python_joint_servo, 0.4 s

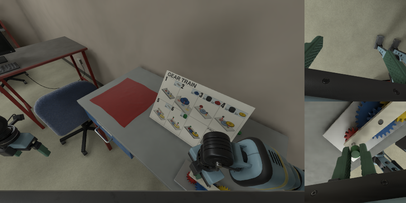R joints 43 42 -59 136 -129 107 145, 266 -170 893, 1 1 -100, -93 -36 -1, 17. L joints 48 87 -57 110 80 -72 24, 334 493 910, -1 0 -100, 0 -100 0, 110. Torso joints 501. Base. Head 0 45. Camera 116 0 1429, 71 0 -71, 0 -100 0
right.servo_j([0.755, 0.733, -1.035, 2.376, -2.253, 1.870, 2.525])
right.gripper.move(0.017)
left.servo_j([0.838, 1.516, -0.994, 1.919, 1.400, -1.259, 0.416])
left.gripper.move(0.110)
torso.move(0.501)
base.move(0.000, 0.000, 0.000)
head.move(0.001, 0.786)

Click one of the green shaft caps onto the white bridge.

right.servo_j([0.751, 0.732, -1.042, 2.349, -2.260, 1.860, 2.508])
right.gripper.move(0.000)
